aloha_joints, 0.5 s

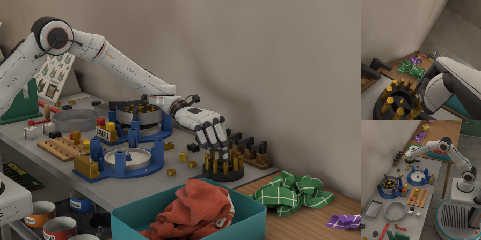R joints 12 41 87 -100 76 108, 693 -369 878, 9 -48 -87, -5 -88 48, 0, tips 30 62 114, 25 68 177, 9 62 105, -14 57 94, -32 55 85. Torso joints 436. Base. Camera -455 -1437 1513, 64 70 -31, 74 -68 -1
[0.215, 0.723, 1.517, -1.739, 1.318, 1.878, 0.00, 0.030, 0.062, 0.114, 0.025, 0.068, 0.177, 0.009, 0.062, 0.105, -0.014, 0.057, 0.094, -0.032, 0.055, 0.085, 0.436, 0.000, 0.000, 0.000]

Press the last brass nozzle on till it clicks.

[0.226, 0.786, 1.372, -1.700, 1.328, 1.775, 0.00, 0.030, 0.063, 0.114, 0.025, 0.067, 0.177, 0.008, 0.062, 0.105, -0.014, 0.057, 0.094, -0.031, 0.055, 0.085, 0.436, 0.000, 0.000, 0.000]
